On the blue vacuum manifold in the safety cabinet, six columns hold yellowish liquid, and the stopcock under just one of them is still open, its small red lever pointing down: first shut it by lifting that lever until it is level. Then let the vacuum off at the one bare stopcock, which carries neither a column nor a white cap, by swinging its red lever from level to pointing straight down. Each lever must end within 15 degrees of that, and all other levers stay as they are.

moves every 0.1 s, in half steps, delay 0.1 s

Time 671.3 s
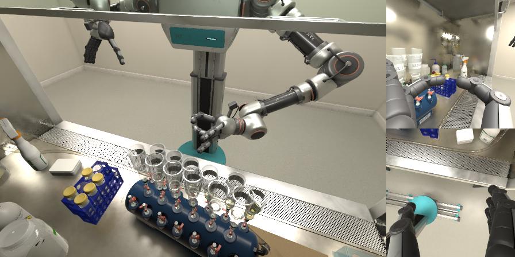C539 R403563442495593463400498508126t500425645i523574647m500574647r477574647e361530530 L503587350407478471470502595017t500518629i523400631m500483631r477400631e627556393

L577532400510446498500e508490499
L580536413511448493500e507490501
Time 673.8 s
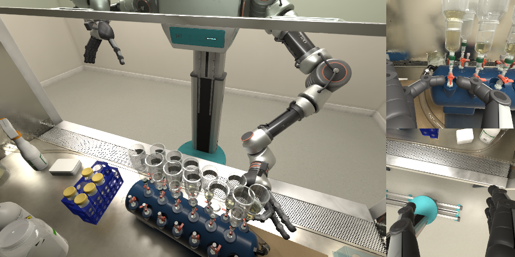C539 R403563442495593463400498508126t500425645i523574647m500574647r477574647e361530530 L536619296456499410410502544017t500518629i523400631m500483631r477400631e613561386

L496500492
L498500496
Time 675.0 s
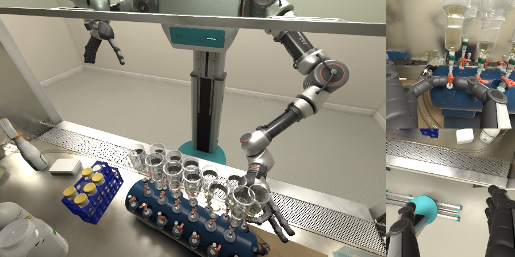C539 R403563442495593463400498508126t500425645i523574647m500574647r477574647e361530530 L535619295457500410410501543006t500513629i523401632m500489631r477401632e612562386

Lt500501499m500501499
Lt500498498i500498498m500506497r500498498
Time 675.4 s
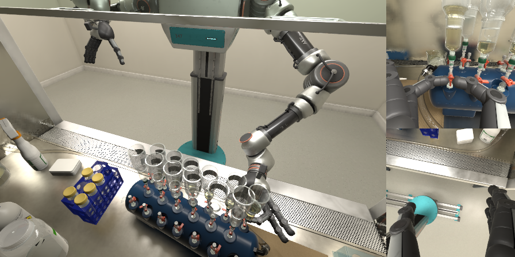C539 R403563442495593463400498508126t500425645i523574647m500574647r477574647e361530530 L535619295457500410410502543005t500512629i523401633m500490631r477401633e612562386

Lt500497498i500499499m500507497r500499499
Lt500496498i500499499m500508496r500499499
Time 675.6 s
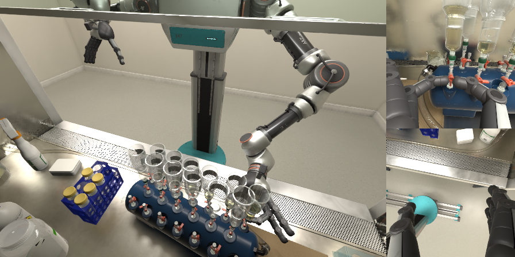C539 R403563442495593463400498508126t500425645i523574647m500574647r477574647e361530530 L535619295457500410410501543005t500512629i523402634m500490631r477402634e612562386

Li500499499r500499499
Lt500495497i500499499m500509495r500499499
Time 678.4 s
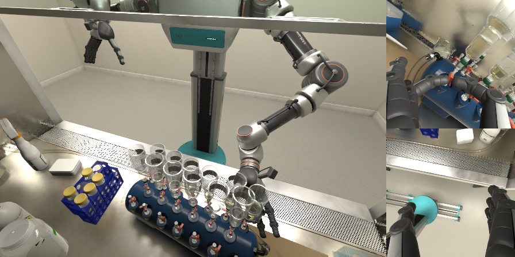C539 R403563442495593463400498508126t500425645i523574647m500574647r477574647e361530530 L535619295472514405419443515004t500511628i523419644m500489632r477419644e612563387

L498500499519500534500
L498500499517500532500
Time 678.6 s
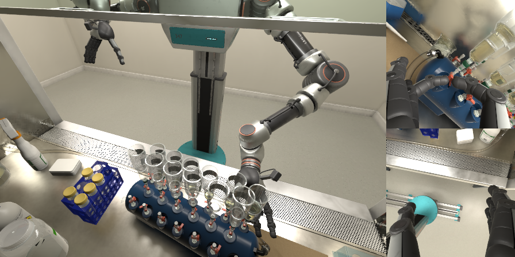C539 R403563442495593463400498508126t500425645i523574647m500574647r477574647e361530530 L535619295471517406427432511004t500511628i523419644m500489632r477419644e614562388

L498500499517500532500
L498500499516500534500
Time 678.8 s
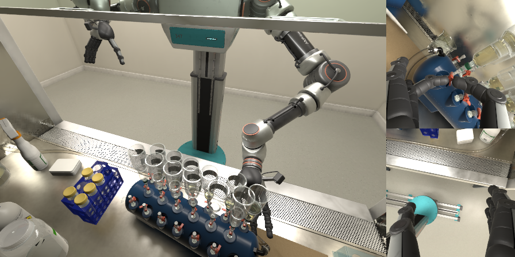C539 R403563442495593463400498508126t500425645i523574647m500574647r477574647e361530530 L535619295468519407436423506004t500511628i523419644m500489632r477419644e615562388

L498500499516500534500t500486491i500501500m500527478r500501500e507498504
L498500499516500534500
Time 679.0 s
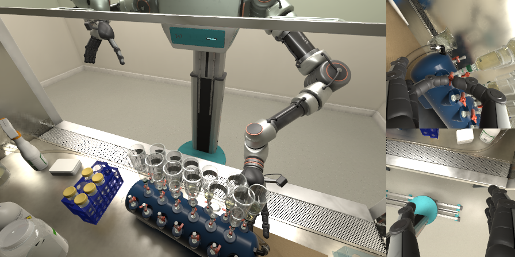C539 R403563442495593463400498508126t500425645i523574647m500574647r477574647e361530530 L535619295466520408447415501004t500511628i523419644m500489632r477419644e616562389

L498502499513502534500
L498502499513502534500i500502501m500527477r500502501
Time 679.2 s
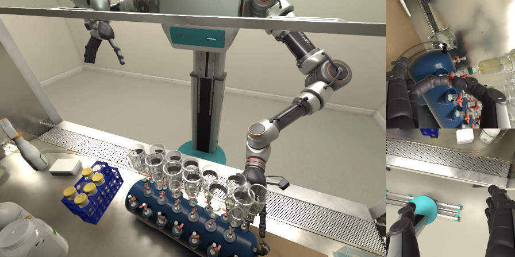C539 R403563442495593463400498508126t500425645i523574647m500574647r477574647e361530530 L535619295463521409458409496004t500511628i523421645m500489632r477421645e617563390

L500502500513500534500
L498502499513500534500
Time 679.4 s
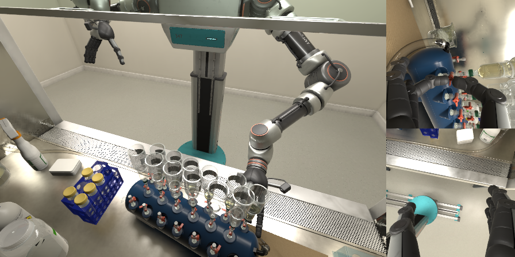C539 R403563442495593463400498508126t500425645i523574647m500574647r477574647e361530530 L535619295460520411470405492004t500511628i523421645m500490632r477421645e618564392

L498500499513500534500
L497500500512500533500
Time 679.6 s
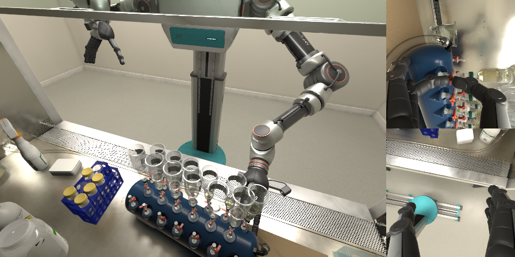C539 R403563442495593463400498508126t500425645i523574647m500574647r477574647e361530530 L535619295458519411483402487004t500512628i523422645m500490632r477422645e618566393

L497502500508500522500
hold
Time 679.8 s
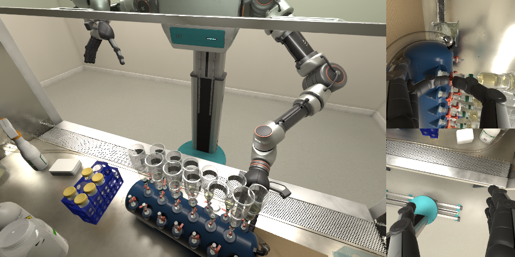C539 R403563442495593463400498508126t500425645i523574647m500574647r477574647e361530530 L535619295456517412494402484004t500512628i523422645m500490632r477422645e618568395

hold
L499500502t500489494m500521484
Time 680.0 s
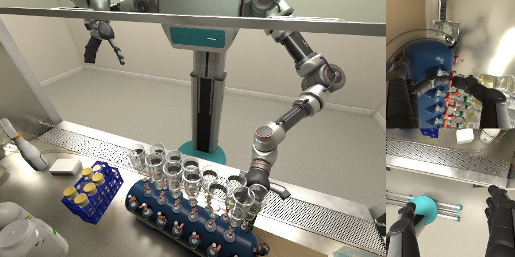C539 R403563442495593463400498508126t500425645i523574647m500574647r477574647e361530530 L535619295455517412495402483004t500512628i523422645m500490632r477422645e618568395

Lt500496498m500508495
Lt500501500m500499500r500499500
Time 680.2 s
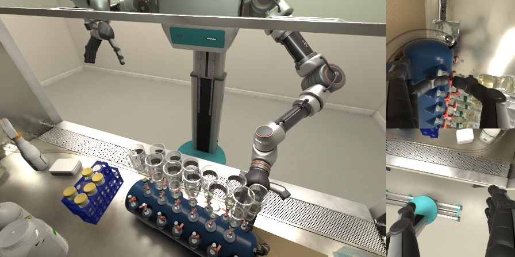C539 R403563442495593463400498508126t500425645i523574647m500574647r477574647e361530530 L535619295455517412495402483004t500512629i523422645m500490632r477422645e618568395

L500500503t500502500r500499500
L502500507497500500500t500502500m500497500r500501500
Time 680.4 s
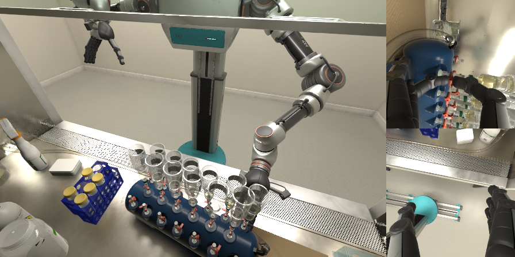C539 R403563442495593463400498508126t500425645i523574647m500574647r477574647e361530530 L535619296455517412496402483005t500512629i523422645m500490632r477421645e618568395

L506498508496498502500t500503500m500496500r500501500e506500505
L508492515t500506500i500489494m500494499r500490494
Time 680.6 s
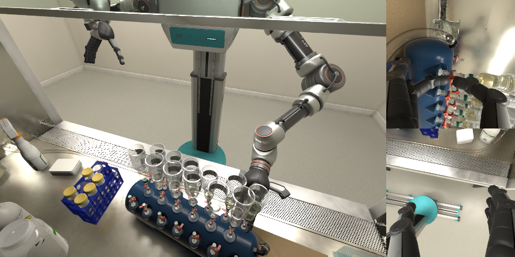C539 R403563442495593463400498508126t500425645i523574647m500574647r477574647e361530530 L535619296455516412496401484007t500513629i523422645m500488632r477422645e619568396

L511484522t500505500i500483490r500484490
L503480531498498499500i500483489r500483490
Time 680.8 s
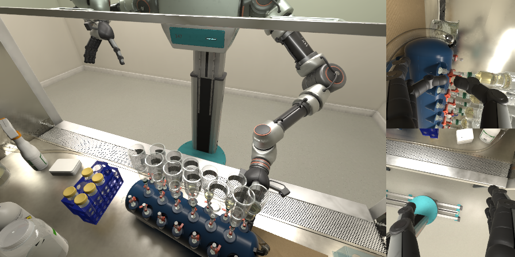C539 R403563442495593463400498508126t500425645i523574647m500574647r477574647e361530530 L537618298456515412497401484013t500516629i523418643m500485631r477417643e621566397

L488480539500498497500i500487491r500487491
L466484547501496496500i500490492r500490493
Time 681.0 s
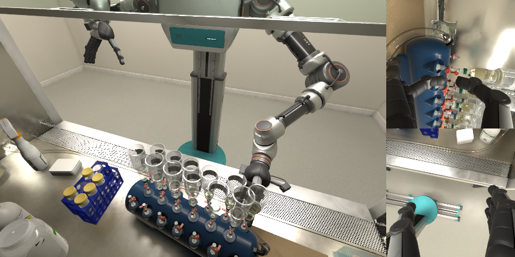C539 R403563442495593463400498508126t500425645i523574647m500574647r477574647e361530530 L536616302457515411496401485017t500518629i523407636m500483631r477406636e623565397

L444488552501496496500r500494495
L430492553500496497500i500495496
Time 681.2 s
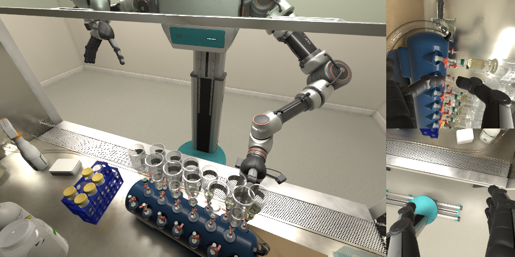C539 R403563442495593463400498508126t500425645i523574647m500574647r477574647e361530530 L532614308458517411495401484018t500518629i523401632m500483631r477401632e622566397

L425494550500496497500r500498498
L425498547e455528491
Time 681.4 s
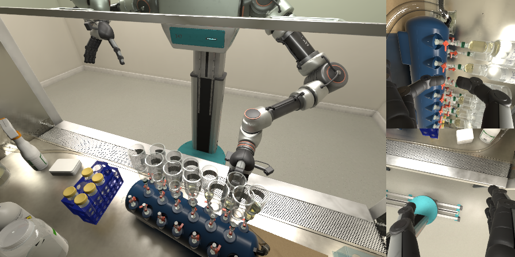C539 R403563442495593463400498508126t500425645i523574647m500574647r477574647e361530530 L524613313460517410494402484018t500519629i523398630m500483631r477399630e618570397

L425500544500498497500r500499499
L423502543500498497500
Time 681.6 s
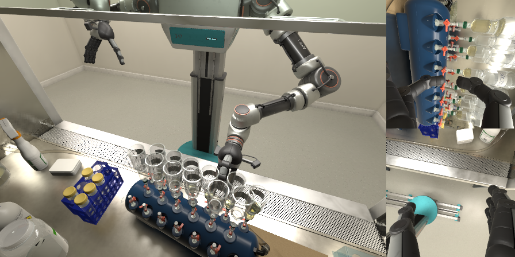C539 R403563442495593463400498508126t500425645i523574647m500574647r477574647e361530530 L516613318461518410493402484018t500519629i523397629m500483631r477398630e613573396

L420506543501496498500
L421506541501496498500e434536498
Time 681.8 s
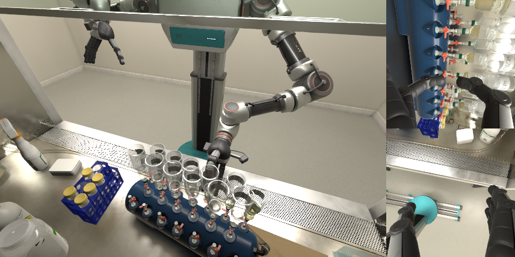C539 R403563442495593463400498508126t500425645i523574647m500574647r477574647e361530530 L507613323462518409492402484018t500519629i523397629m500483631r477398629e606577396

L421506539501496498500e432532498
L421508536500498497500e428532502
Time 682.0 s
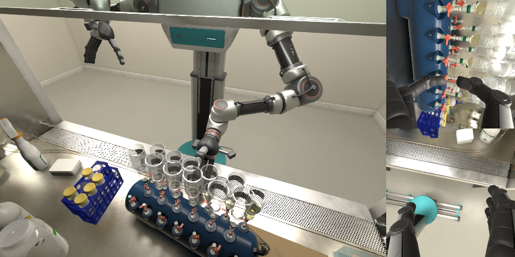C539 R403563442495593463400498508126t500425645i523574647m500574647r477574647e361530530 L499614328464519409492402483018t500519629i523397629m500483631r477398629e599581396

L422508534501498496500e425530506
L436508524501496496500e435524506
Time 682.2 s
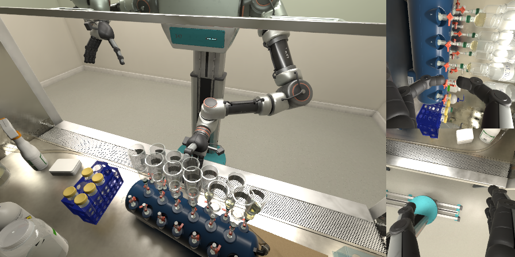C539 R403563442495593463400498508126t500425645i523574647m500574647r477574647e361530530 L490615331465519408490402483018t500519629i523397629m500483631r477398629e591584396

L453508516e449516505
L475506508
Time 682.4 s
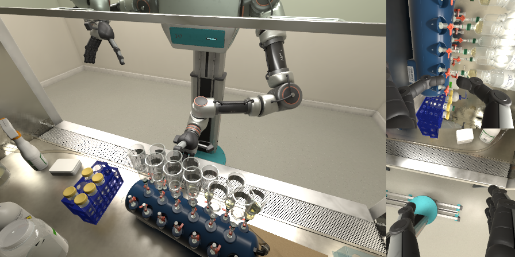C539 R403563442495593463400498508126t500425645i523574647m500574647r477574647e361530530 L483616334466520408489402482018t500519629i523397629m500483631r477398629e585586397

hold
hold
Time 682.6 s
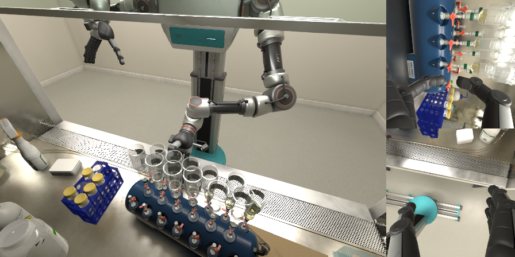C539 R403563442495593463400498508126t500425645i523574647m500574647r477574647e361530530 L481616334467520408489402483018t500519629i523397629m500483631r477398629e584586397

hold
L468500510
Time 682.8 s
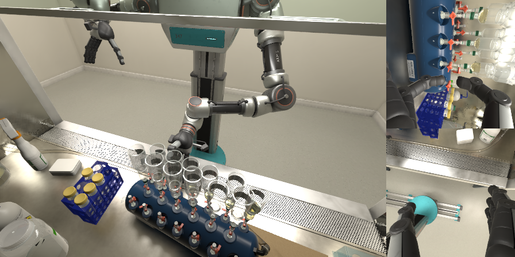C539 R403563442495593463400498508126t500425645i523574647m500574647r477574647e361530530 L482616334466520408489402483018t500519629i523397629m500483631r477398629e584586397

L439500517500498500500
L439502504
